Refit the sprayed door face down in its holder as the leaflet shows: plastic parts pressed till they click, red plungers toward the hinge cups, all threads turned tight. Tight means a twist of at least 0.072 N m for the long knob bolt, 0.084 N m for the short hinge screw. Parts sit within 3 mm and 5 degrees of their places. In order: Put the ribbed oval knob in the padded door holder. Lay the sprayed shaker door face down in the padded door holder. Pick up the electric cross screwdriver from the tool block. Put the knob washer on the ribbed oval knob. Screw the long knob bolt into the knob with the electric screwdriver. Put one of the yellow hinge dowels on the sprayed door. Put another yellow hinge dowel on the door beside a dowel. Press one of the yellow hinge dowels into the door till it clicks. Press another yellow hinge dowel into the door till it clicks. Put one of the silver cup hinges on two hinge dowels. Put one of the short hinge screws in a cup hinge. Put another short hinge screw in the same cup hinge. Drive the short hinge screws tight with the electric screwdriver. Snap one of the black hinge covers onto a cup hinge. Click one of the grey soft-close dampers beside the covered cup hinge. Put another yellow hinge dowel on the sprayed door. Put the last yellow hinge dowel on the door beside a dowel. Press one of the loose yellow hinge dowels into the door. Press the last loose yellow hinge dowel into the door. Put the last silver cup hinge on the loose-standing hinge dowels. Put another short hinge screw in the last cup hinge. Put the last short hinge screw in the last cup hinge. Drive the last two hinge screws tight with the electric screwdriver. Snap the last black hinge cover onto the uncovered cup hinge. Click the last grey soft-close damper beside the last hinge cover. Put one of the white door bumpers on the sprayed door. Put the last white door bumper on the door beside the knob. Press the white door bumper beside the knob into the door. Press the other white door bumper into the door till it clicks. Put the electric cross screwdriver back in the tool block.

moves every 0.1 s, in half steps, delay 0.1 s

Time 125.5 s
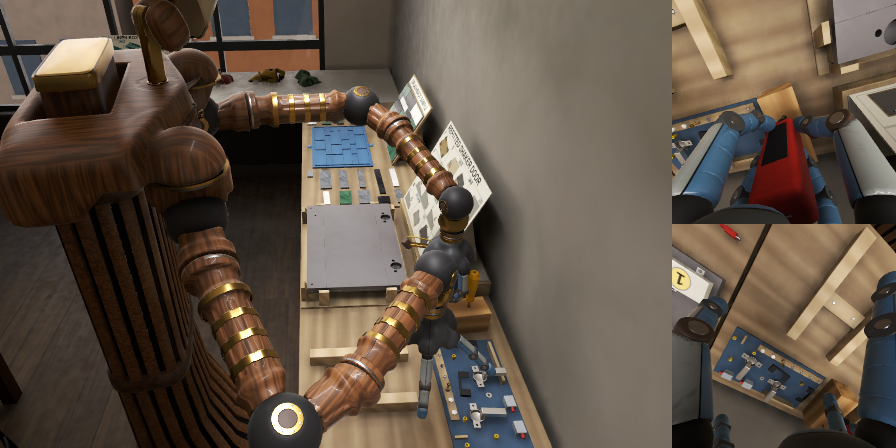C535 R548734440500600501514499599195t500390679i644500659m500610679r354500658e480672361 L572741512500600500446500584038t500530677i530500678m500472677r472499677e515642596

R496482501 L496440501t499474485r537498476
R496478501 L496422501e499458498
R499476503 L494418513500498500500e496454508
R499474503 L488424532e492462526
R501474504500502500500t500506500m500494500 L480444558500496500500e486470550
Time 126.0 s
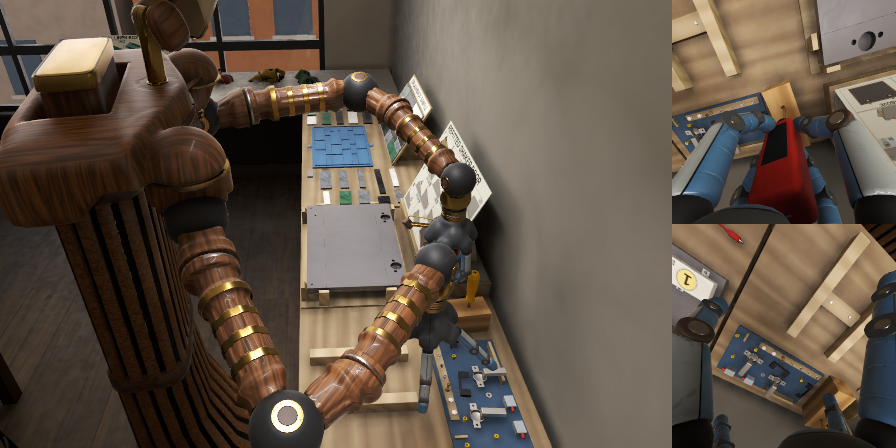C535 R547729440500600501514499599195t500390679i645500659m500610679r354500658e480670360 L571724513500600500445500584038t500530677i530500678m500472677r472499677e514633598

R506476504500506500500t500512500m500489500 L474466583500492500500e478474569
R510488505500510500500t500511500m500489500 L469484600501490502500e472488582
R513500506500512500500t500509500m500489500 L469488604501490502500e466488584
R515510507500512500500t500506500m500489500 L468488602499490503500e463486581
R517514505500512500500t500505500m500489500 L467486600499492503500e458488580
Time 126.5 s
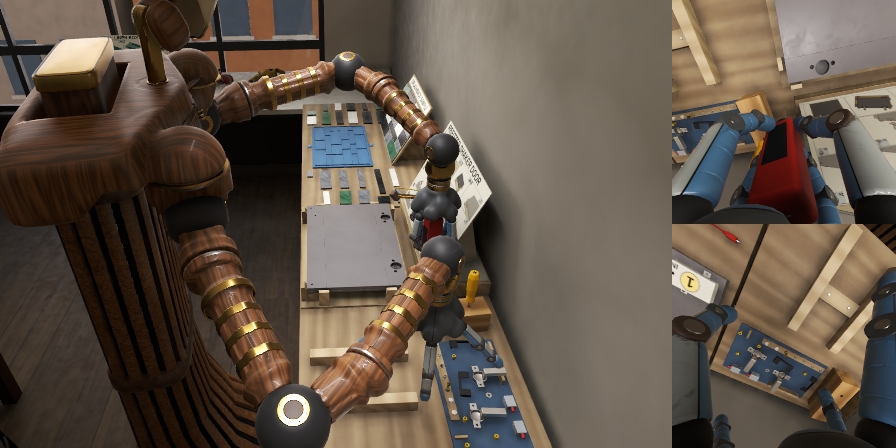C535 R551726441500600501521499598170t500405679i645500659m500594679r354500658e483669361 L564717537501600500439500579038t500530677i530500678m500472677r472499677e506626619

R517514505500514500500t500505500m500489500 L467486600501492502500t499474486i462503476m504535478e456488575
R517514507499514498500t500507500m500489500 L468486602501490502500e453490572
R517512507497514499500t500508500m500489500 L468486602501490502500e449490571
R515512507498514501500t500508500m500489500 L468488602501490502500e445490568
R517512507500514500500t500508500m500488500 L468488602501490502500e442490565
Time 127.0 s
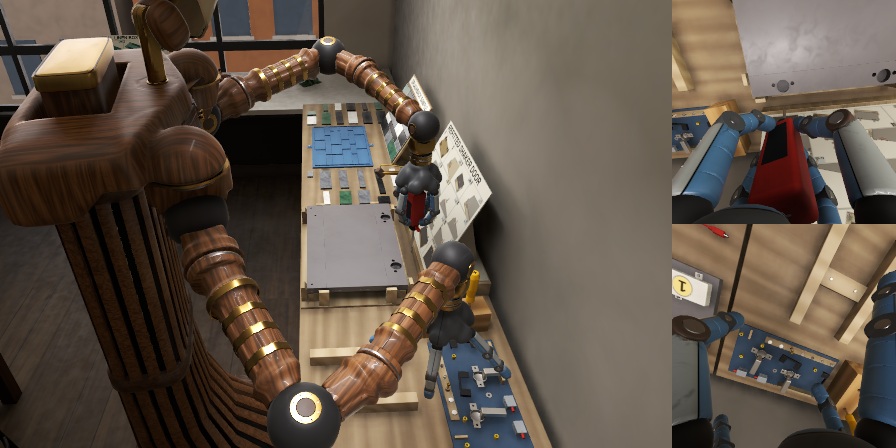C535 R556730442499600500534500594141t500416679i645500659m500577679r354500658e487671364 L556714565500600500432500574039t500530678i530500678m500472677r472499677e492621642

R517512505499512498500t500508500m500488500 L468486602501492502500e441490561
R517512505499512498500t500508500m500488500 L468486602501492502500e438488558
R515514507499514498500t500508500m500488500 L467488600500490500500e436492554
R517514507500514500500t500509500m500488500 L467488600500490500500e435494550
R517512507500514500500t500511500m500487500 L468486602501490502500t499474485i461503475r536499476e436494546
